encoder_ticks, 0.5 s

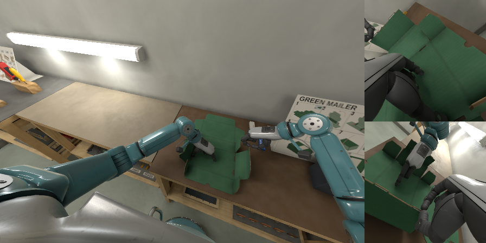R joints 43 28 -27 89 73 -85 -50, 497 -161 120, 1 6 -100, 18 98 6, 0, tips 17 36 105, 20 52 109, 6 45 63. L joints 37 15 -45 87 58 -72 -44, 435 16 17, 0 0 -100, -9 100 0, 63, tips 16 4 123, 15 -103 124, 7 -44 74. Torso joints 350. Base. Head 19 47. Camera 129 25 586, 65 22 -73, 32 -95 0
2538,2372,1736,3058,2880,1077,1483,0,17,36,105,20,52,109,6,45,63,2471,2222,1533,3039,2706,1227,1550,63,16,4,123,15,-103,124,7,-44,74,350,0,0,2048,2263,2581

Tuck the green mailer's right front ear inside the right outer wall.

2501,2413,1749,3261,2880,1001,1616,25,15,16,109,17,75,108,6,43,72,2516,2190,1514,2999,2703,1194,1547,72,15,13,123,16,-105,123,7,-44,74,351,0,0,2048,2263,2581
